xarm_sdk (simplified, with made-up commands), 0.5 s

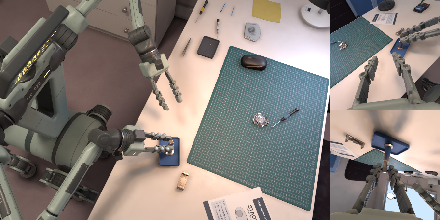R 584 4 89, 69 47 -54, -56 83 0, 24. L 545 141 129, 66 -40 -64, -52 -86 0, 45. Camera 666 -376 1010, -13 47 -87, 93 37 6
right.set_servo_cartesian([584.1, 3.5, 88.8, 179.5, 57.0, -146.3])
right.set_gripper_position(176)
left.set_servo_cartesian([545.3, 140.5, 129.0, 179.8, -50.2, -31.1])
left.set_gripper_position(331)

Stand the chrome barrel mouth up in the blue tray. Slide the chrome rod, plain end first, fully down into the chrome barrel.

right.set_servo_cartesian([589.9, 7.8, 116.9, 179.5, 57.1, -146.3])
left.set_servo_cartesian([545.3, 140.6, 129.1, 179.9, -50.2, -31.1])
